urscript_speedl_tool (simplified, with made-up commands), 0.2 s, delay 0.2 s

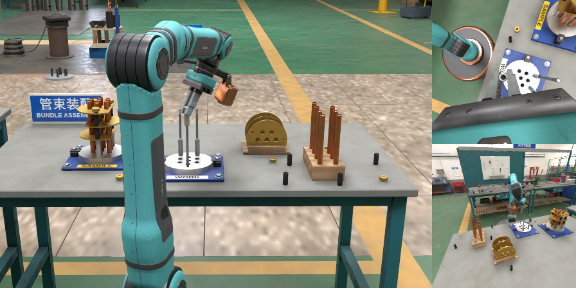R -90 463 1692, -40 88 -24, -51 0 86, 14. Base. Camera 680, 0 32 95, 100 0 0

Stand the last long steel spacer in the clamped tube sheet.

speedl(in_tool([-0.101, 0.001, 0.184, 0.00, 0.00, 0.00]), a=5)
rq_move(255)
set_base([0.000, 0.000, 0.00])
